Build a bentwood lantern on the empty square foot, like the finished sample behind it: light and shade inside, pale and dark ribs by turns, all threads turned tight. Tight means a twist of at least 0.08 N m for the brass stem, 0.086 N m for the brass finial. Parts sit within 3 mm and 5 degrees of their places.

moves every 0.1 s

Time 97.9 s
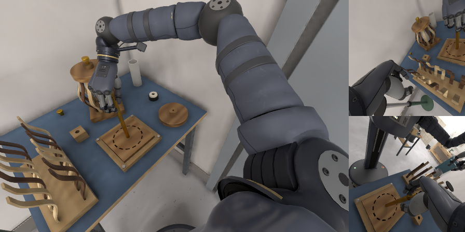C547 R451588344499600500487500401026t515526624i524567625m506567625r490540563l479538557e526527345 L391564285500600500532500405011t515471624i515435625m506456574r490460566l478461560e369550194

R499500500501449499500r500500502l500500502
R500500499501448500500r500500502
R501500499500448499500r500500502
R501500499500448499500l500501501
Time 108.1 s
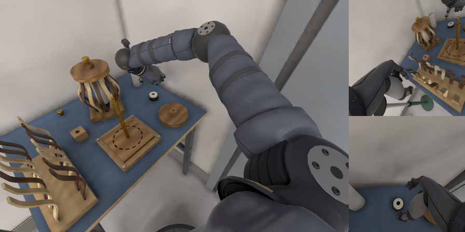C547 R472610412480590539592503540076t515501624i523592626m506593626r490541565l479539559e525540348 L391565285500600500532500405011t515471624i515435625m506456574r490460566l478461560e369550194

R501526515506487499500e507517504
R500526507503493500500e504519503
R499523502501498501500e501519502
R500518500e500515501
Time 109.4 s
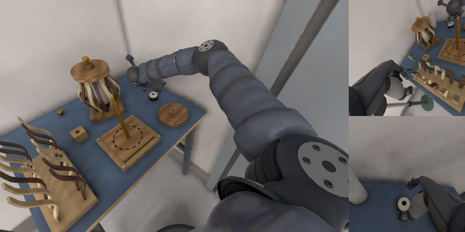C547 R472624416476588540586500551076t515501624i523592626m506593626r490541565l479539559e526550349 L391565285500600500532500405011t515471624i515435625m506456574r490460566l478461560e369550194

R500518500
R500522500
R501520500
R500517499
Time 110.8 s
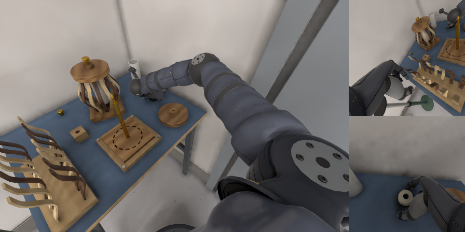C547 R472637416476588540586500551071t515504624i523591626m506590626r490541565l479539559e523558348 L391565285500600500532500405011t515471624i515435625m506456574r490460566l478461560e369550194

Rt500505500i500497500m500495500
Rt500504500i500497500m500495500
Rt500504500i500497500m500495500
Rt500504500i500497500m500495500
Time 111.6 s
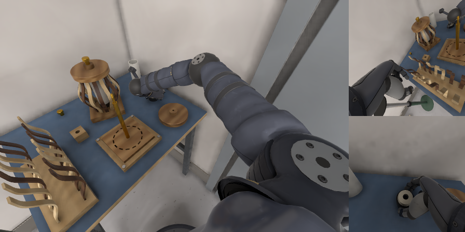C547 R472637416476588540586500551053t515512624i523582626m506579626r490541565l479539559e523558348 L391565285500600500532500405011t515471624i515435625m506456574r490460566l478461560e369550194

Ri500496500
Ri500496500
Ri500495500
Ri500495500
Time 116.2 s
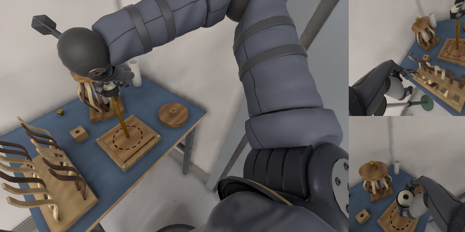C547 R451570344457588519540500591050t516513625i524577626m506578625r490543556l478542551e534513341 L391565285500600500532500405011t515471624i515435625m506456574r490460566l478461560e369550194

R500520500
R500517500
R500513500
R500509500
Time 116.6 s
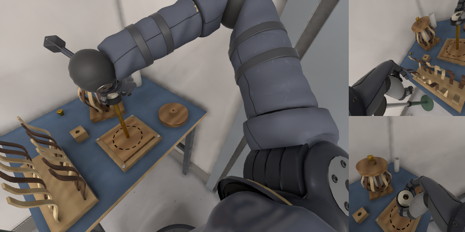C547 R451577344457588519540500591050t516513625i524577626m506578625r490543556l478542551e533517342 L391565285500600500532500405011t515471624i515435625m506456574r490460566l478461560e369550194

R500505500
hold
hold
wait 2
R500502499
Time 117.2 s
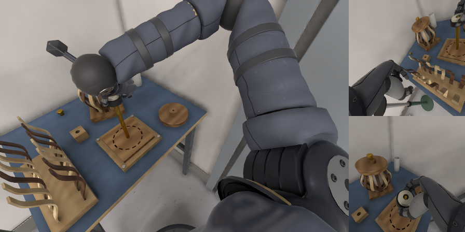C547 R451579344457588519540500591050t516513625i524577626m506578625r490543556l478542551e532518342 L391565285500600500532500405011t515471624i515435625m506456574r490460566l478461560e369550194

R500506499
R500507499
R500506499
hold
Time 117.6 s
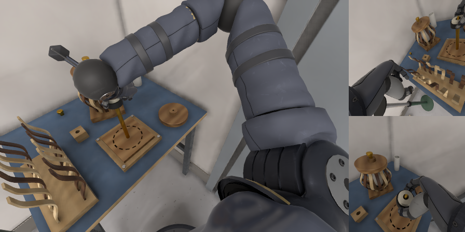C547 R451581344457588519540500591050t516513625i524577626m506578625r490543556l478542551e531519343 L391565285500600500532500405011t515471624i515435625m506456574r490460566l478461560e369550194

R500501500
hold
hold
R500512500
R500525500
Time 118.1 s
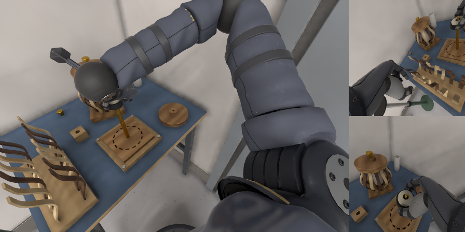C547 R451584344457588519540500591050t516513625i524577626m506578625r490543556l478542551e531520343 L391565285500600500532500405011t515471624i515435625m506456574r490460566l478461560e369550194

R500533500
R500535500e490515504
R501536500e489516503
R501536499
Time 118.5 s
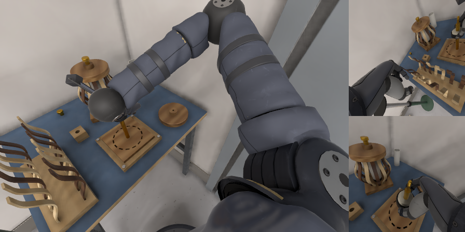C547 R451599344457588519540500591050t515513625i524577626m506578625r490543556l478542551e526527345 L391565285500600500532500405011t515471624i515435625m506456574r490460566l478461560e369550194

R500536500
R500536500
R500535500
R500533500
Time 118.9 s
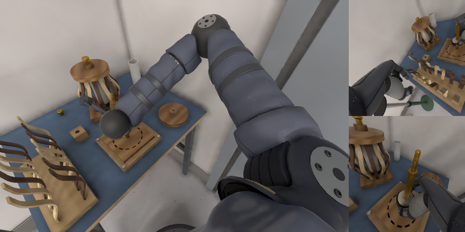C547 R451613344457588519540500591050t515514625i524578626m506578625r490543556l478542551e522536347 L391564285500600500532500405011t515471624i515435625m506456574r490460566l478461560e369550194

R501529499
R501525499
R500520500
R500515500
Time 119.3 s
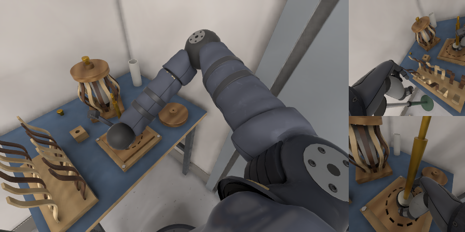C547 R451626344457588519540500591050t515514625i524578626m506578625r490543556l478542551e519544347 L391564285500600500532500405011t515471624i515435625m506456574r490460566l478461560e369550194

R500511500
R500508500
hold
hold
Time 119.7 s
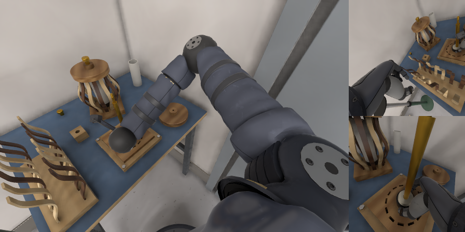C547 R451630344457588519540500591050t516514624i524578626m506578625r490543556l478542551e518546347 L391564285500600500532500405011t515471624i515435625m506456574r490460566l478461560e369550194

R500501500t499508499
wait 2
Rt500504500i500497500m500498500
Rt501500500i500499500m500499500
Rt500499500i500502500m500502500
R501499499t500497500i500503500m500503500
R506489497t500496500i500504500m500504500
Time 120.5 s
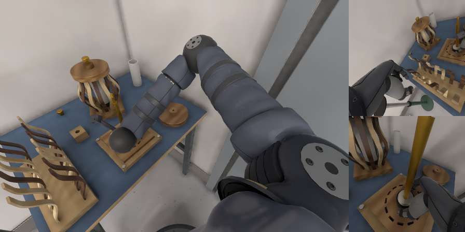C547 R452629344457588519540500591055t516511624i524580626m506581625r490543556l478542551e518546347 L391564285500600500532500405011t515471624i515435625m506456574r490460566l478461560e370550194

R511477496t500493500i500509500m500508500r500499502l500499501e512481502
R514470494t500493500i500510500m500509500r501497503l501497503
R515467493500500499500r500498506l500499504
R511461495501502498500r500499504l501499503
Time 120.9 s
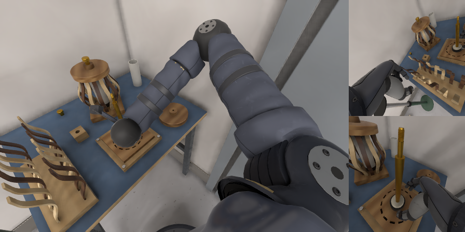C547 R457616341458588519541499591071t515504624i524590626m506590625r490540560l478540554e524538348 L391565285500600500532500405011t515471624i515435625m506456574r490460566l478461560e369550194

R506455497502505496500l501500506
R497450501503509493500r500500502
R488448505504511491500r500500502
R483449508503512490500r500500502e476465480
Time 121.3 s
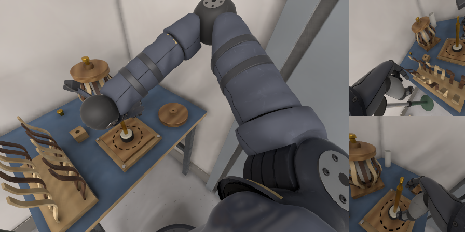C547 R456594343470591528552490585072t515503624i524591626m506590625r490540563l479539559e522526344 L391565285500600500532500405011t515471624i515435625m506456574r490460566l478461560e369550194

R481452513502511490500r500500502e478467479
R481458522501508493500r500500502e487478485
R485467532500503496500r500500502
R496481543498496501500
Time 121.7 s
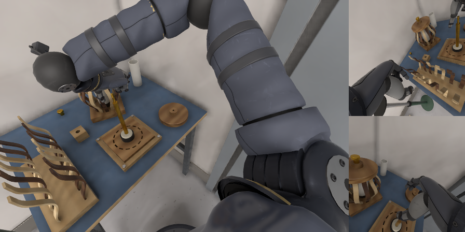C547 R449578354481593531558485580072t515503624i524591626m506590625r490540566l479540559e517515338 L391565285500600500532500405011t515471624i515435625m506456574r490460566l478461560e370550195

R508495550495489505500
R519504551494485507500
R525507548494483507500
R522506540496485506500
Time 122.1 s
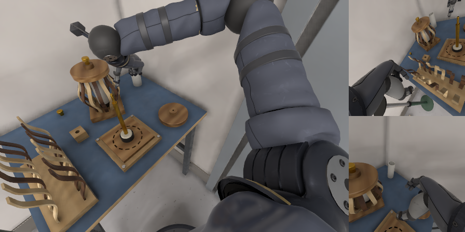C547 R456579374468593517540497592072t515503624i524591626m506590625r490540566l479540559e538520344 L391564285500600500532500405011t515471624i515435625m506456574r490460566l478461560e369550194

R516502529497489504500
R508501515
hold
R500500500
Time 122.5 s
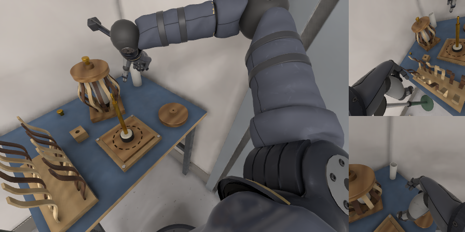C547 R459579380465593512534500594072t515503624i524591626m506590625r490540566l479540559e548523345 L391565285500600500532500405011t515471624i515435625m506456574r490460566l478461560e369550194

hold
B501500500
B510500500
B524500500
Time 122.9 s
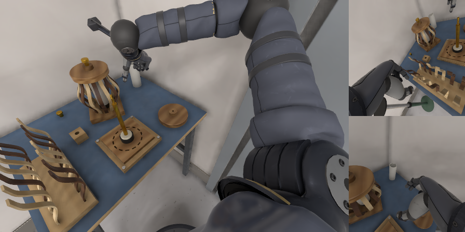C547 R459578381464593513534500594072t515503624i524591626m506590625r490540566l479540559e547524346 L391564285500600501532501405011t515471624i515435625m506456574r490460566l478461560e369550194

B536500504
B539501507
B532501506
B517501503
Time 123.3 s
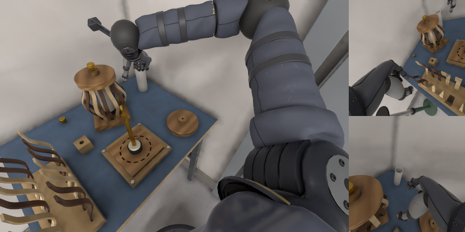C548 R460580380465593512534500594072t515503624i524591626m506590625r490540566l479540559e549523343 L391565285500600500532499405011t515471624i515435625m506456574r490460566l478461560e371550192

hold
hold
hold
hold
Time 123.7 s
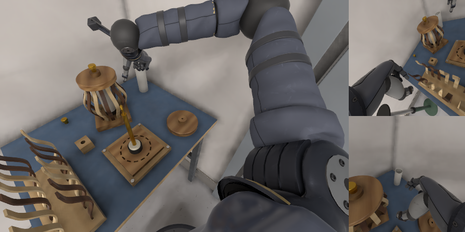C547 R459578380464592513534500594072t515503624i524591626m506590625r490540566l479540559e547523347 L390564285499600501532501405011t515471624i515435625m506456574r490460566l478461560e368550196

hold
hold
hold
hold
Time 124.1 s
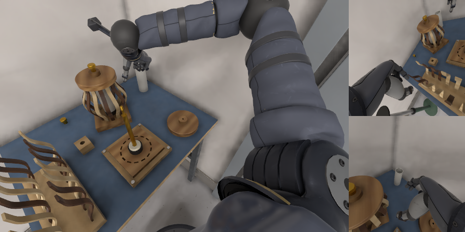C547 R460579380465593513534500594072t515503624i524591626m506590625r490540566l479540559e548523345 L391565285500600500532500405011t515471624i515435625m506456574r490460566l478461560e370550194

R501499499
R499501502t500499500i500501500m500501500 B500500500
R498502512
R497502523500501500500
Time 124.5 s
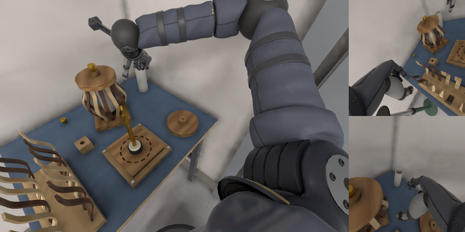C547 R459579383465593513534500594074t515503624i524591626m506591625r490540566l479540559e548524345 L391565285500600500532500405011t515471624i515435625m506456574r490460566l478461560e370550194

R497501535
R496500543500501500500
R495500547500502500500
R494500549
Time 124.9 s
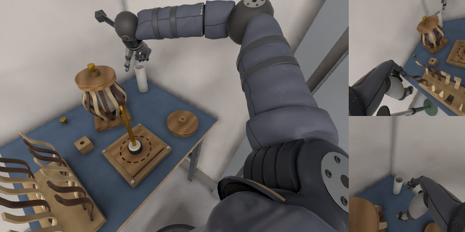C547 R457580402465593513536501593074t515502624i524591626m506591625r490540566l479540559e543527347 L391565285500600500532500405011t515471624i515435625m506456574r490460566l478461560e369550194

R494501549501502500500
R495503548
R495504547501502501500
R495504545501502501500
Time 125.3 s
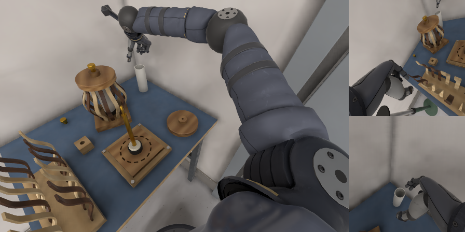C547 R455581423465593514538501592074t515502624i524591626m506591625r490540566l479540559e531532348 L391565285500600500532500405011t515471624i515435625m506456574r490460566l478461560e369550194

R495506540
R496509534501501500500
R497516523
R498522511501501500500
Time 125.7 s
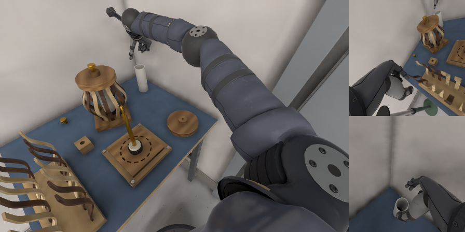C547 R454585435466593514539501592074t515502624i524591626m506591625r490540566l479540559e517541346 L391565285500600500532500405011t515471624i515435625m506456574r490460566l478461560e370550194

R499523504
R500521502
R501516501
R500511500
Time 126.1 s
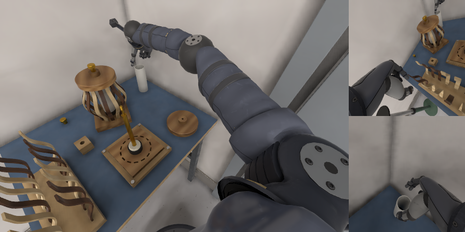C547 R454595437466593515540500592074t515502624i524591626m506591625r490540566l479540559e515546346 L391565285500600500532500405011t515471624i515435625m506456574r490460566l478461560e369550194

R500505500
R500502499
hold
hold
hold
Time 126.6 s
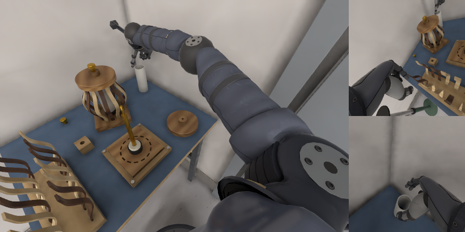C547 R454596436466593515540500592074t515502624i524591626m506591625r490540566l479540559e515546346 L391565285500600500532500405011t515471624i515435625m506456574r490460566l478461560e369550194

R501510500
R502519501
R502522501
R501518501
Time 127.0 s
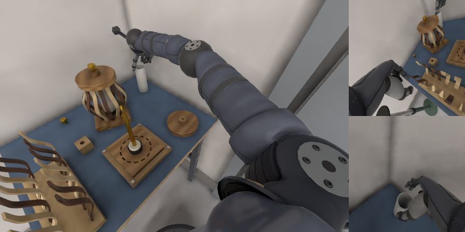C547 R454602437466593515540500592074t515502624i524591626m506591625r490540566l479540559e515550346 L391565285500600500532500405011t515471624i515435625m506456574r490460566l478461560e369550194

R501515500
R500510500
hold
hold
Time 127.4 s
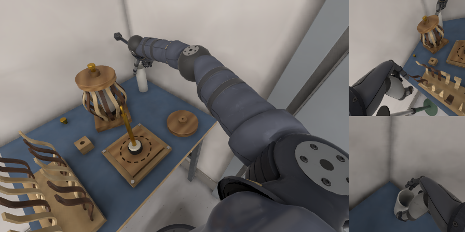C547 R455607437466593515540500592074t515502624i524591626m506591625r490540566l479540559e515552346 L391565285500600500532500405011t515471624i515435625m506456574r490460566l478461560e369550194

hold
Rt500505500i500496500m500495500
hold
Rt499505500i500496500m500495500
Rt499505500i500496500m500495500
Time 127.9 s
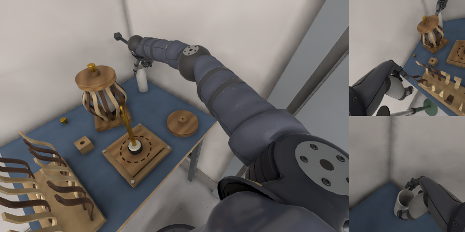C547 R455607437466593515540500592065t515507624i524588626m506586625r490540566l479540559e515552346 L391565285500600500532500405011t515471624i515435625m506456574r490460566l478461560e369550194

Ri500496500m500495500
Rt500504500i500496500m500495500
Rt500504500i500496500m500495500
Rt500504500i500496500m500495500
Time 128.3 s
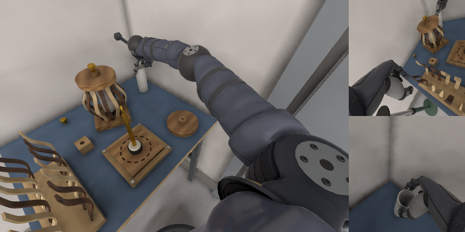C547 R455607437466593515540500592055t515512624i524583626m506580625r490540566l479540559e515552346 L391565285500600500532500405011t515471624i515435625m506456574r490460566l478461560e369550194

Rt500504500i500495500m500495500
Rt500499500i500495500m501500500
Ri500495500
Ri500494500
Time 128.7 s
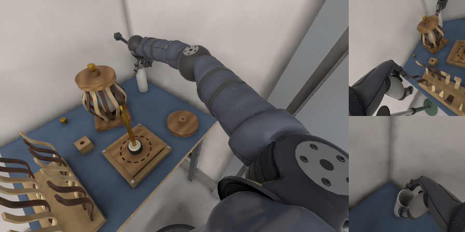C547 R455607437466593515540500592051t515512625i524577626m506579626r490540566l479540559e515552346 L391565285500600500532500405011t515471624i515435625m506456574r490460566l478461560e369550194

Ri500494500
Rt500503500i500499500m500498500
Rt501509499i499498499m499496499r500500498l500500498
Rt501510499r500500497
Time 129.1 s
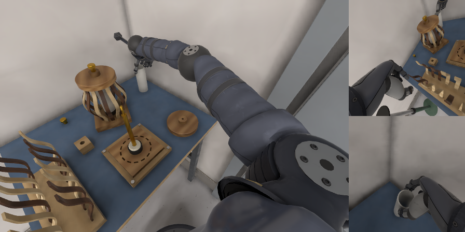C547 R455607437466593515540500592049t515512624i524575626m507577625r490540565l479540559e515552346 L391565285500600500532500405011t515471624i515435625m506456574r490460566l478461560e369550194

Ri500495499m500496499r500500497l500500497
Rr500500497
Rr500500497l501501498
Rr500500497l501501498
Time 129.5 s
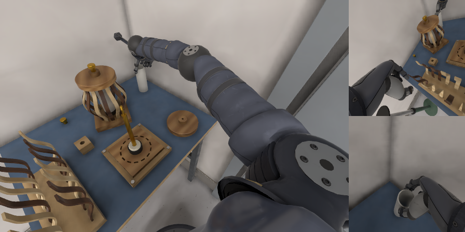C547 R455607437466593515540500592048t515513624i524575625m507577625r490540561l479540556e515552346 L391565285500600500532500405011t515471624i515435625m506456574r490460566l478461560e369550194

hold
R501494499r500501498l500500498
R501483499
R501473496
